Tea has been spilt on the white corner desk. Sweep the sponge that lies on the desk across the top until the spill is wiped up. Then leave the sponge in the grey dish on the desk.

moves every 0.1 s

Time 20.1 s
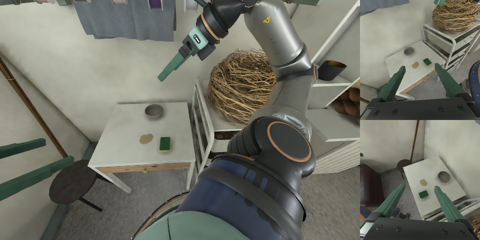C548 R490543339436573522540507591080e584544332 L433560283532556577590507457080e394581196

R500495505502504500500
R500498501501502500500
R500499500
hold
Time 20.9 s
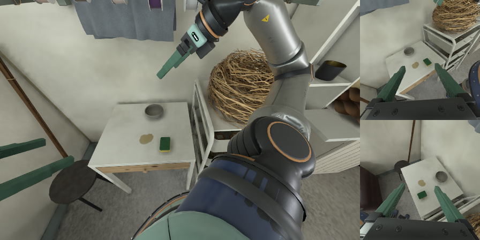C548 R489542340437573525544507590080e582543333 L433559283532556577590507457080e394581196

R491511502495504498500
R488516503493507498500
R484522503491509497500
R481528502490511495500e481495511
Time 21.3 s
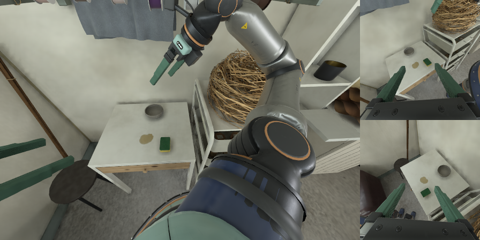C548 R483551341443579523554515583080e577543337 L433559283532556577590507457080e394581197

R479533502490513494500e479493512
R479535501490515494500e478493512
R480540499491517493500e474494513
R481544499493518493500e471493512
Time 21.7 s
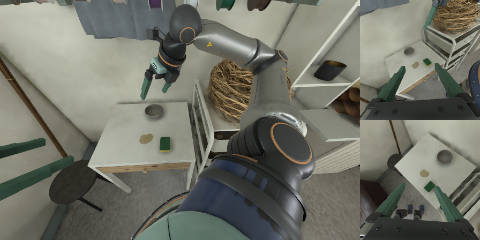C548 R474567341457588523573519565080e567540343 L433559283532556577590507457080e394581197

R484546498495519492500e469492511
R488547498497520492500e468493510
R492547499500520493500e469493508
R496545500502519494500e471492506
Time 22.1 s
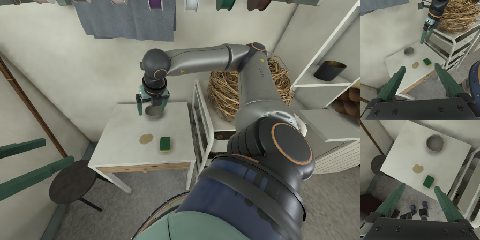C548 R469588341476592530591511540080e553537347 L433560283532556577590507457080e394581196

R500541502504518494500e470490504
R504537503505517495500e471491502
R506533505507515497500e475492501
R508528506508513498500e477492500
